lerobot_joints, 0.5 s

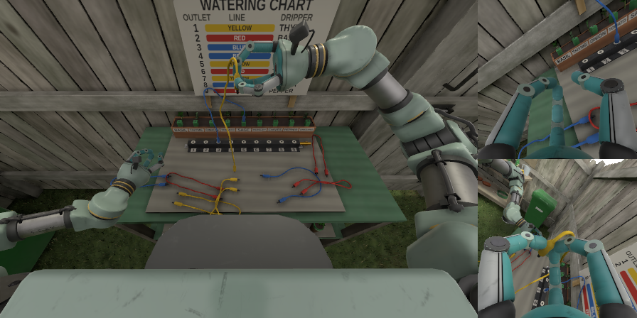R joints 75 40 -53 111 -69 53 -142, 453 11 469, -3 99 -15, 99 4 11, 8, tips 0 -26 132, 4 -1 133, -5 -3 133. L joints 37 76 -83 131 -24 -65 -142, 478 333 162, 97 -10 -22, -10 -100 0, 17, tips 0 34 146, 8 -5 147, -6 -3 146. Torso joints 429. Base. Head 0 53. Camera 100 1 636, 60 0 -80, 0 -100 0
{"right_j1.pos": 74.7, "right_j2.pos": 40.1, "right_j3.pos": -53.0, "right_j4.pos": 110.6, "right_j5.pos": -69.3, "right_j6.pos": 52.7, "right_j7.pos": -142.3, "right_grip.pos": 6, "right_thumb_x.pos": 0.0, "right_thumb_y.pos": -26.0, "right_thumb_z.pos": 131.7, "right_index_x.pos": 4.4, "right_index_y.pos": -0.9, "right_index_z.pos": 133.3, "right_middle_x.pos": -5.1, "right_middle_y.pos": -2.6, "right_middle_z.pos": 132.9, "left_j1.pos": 37.1, "left_j2.pos": 76.3, "left_j3.pos": -82.8, "left_j4.pos": 131.3, "left_j5.pos": -23.7, "left_j6.pos": -64.7, "left_j7.pos": -142.5, "left_grip.pos": 12, "left_thumb_x.pos": 0.0, "left_thumb_y.pos": 33.8, "left_thumb_z.pos": 146.3, "left_index_x.pos": 8.1, "left_index_y.pos": -4.6, "left_index_z.pos": 147.2, "left_middle_x.pos": -6.3, "left_middle_y.pos": -3.1, "left_middle_z.pos": 145.8, "t1.pos": 428.8, "forward.pos": 0.0, "left.pos": 0.0, "turn_left.pos": 0.0, "pan.pos": -0.1, "tilt.pos": 52.8}

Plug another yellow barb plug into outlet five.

{"right_j1.pos": 74.7, "right_j2.pos": 40.1, "right_j3.pos": -53.0, "right_j4.pos": 110.6, "right_j5.pos": -69.3, "right_j6.pos": 52.7, "right_j7.pos": -142.3, "right_grip.pos": 15, "right_thumb_x.pos": 0.0, "right_thumb_y.pos": -18.2, "right_thumb_z.pos": 128.5, "right_index_x.pos": -16.6, "right_index_y.pos": -9.8, "right_index_z.pos": 113.3, "right_middle_x.pos": 16.0, "right_middle_y.pos": -9.3, "right_middle_z.pos": 113.9, "left_j1.pos": 37.1, "left_j2.pos": 76.3, "left_j3.pos": -82.8, "left_j4.pos": 131.3, "left_j5.pos": -23.7, "left_j6.pos": -64.7, "left_j7.pos": -142.5, "left_grip.pos": 12, "left_thumb_x.pos": 0.0, "left_thumb_y.pos": 34.5, "left_thumb_z.pos": 145.7, "left_index_x.pos": 7.0, "left_index_y.pos": -4.7, "left_index_z.pos": 146.7, "left_middle_x.pos": -5.6, "left_middle_y.pos": -3.2, "left_middle_z.pos": 145.5, "t1.pos": 428.8, "forward.pos": 0.0, "left.pos": 0.1, "turn_left.pos": 0.0, "pan.pos": 0.0, "tilt.pos": 52.7}
